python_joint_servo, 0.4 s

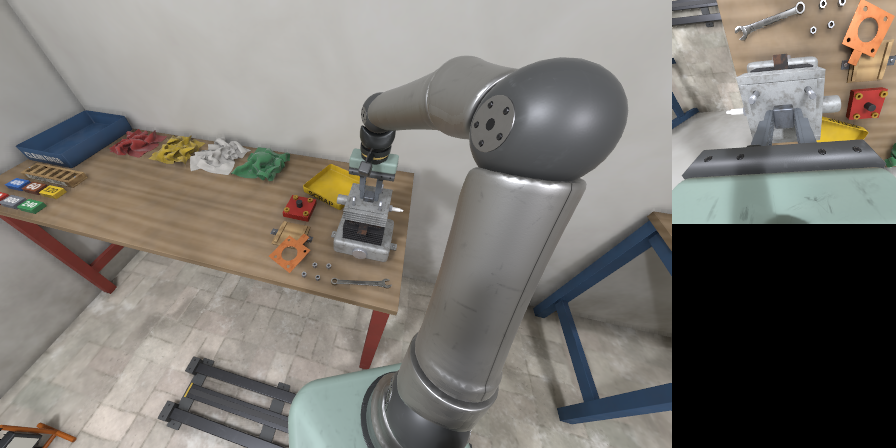R joints 31 19 32 103 -11 61 30, 515 -42 204, 0 0 -100, 42 91 0, 28. Torso joints 470. Head -10 48. Camera 10 137 679, 65 -11 -75, -17 -99 0
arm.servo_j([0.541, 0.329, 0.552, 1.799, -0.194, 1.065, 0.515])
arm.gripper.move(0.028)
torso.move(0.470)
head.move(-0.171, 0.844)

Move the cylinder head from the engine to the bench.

arm.servo_j([0.548, 0.280, 0.556, 1.723, -0.157, 1.178, 0.485])
arm.gripper.move(0.000)
head.move(-0.173, 0.844)
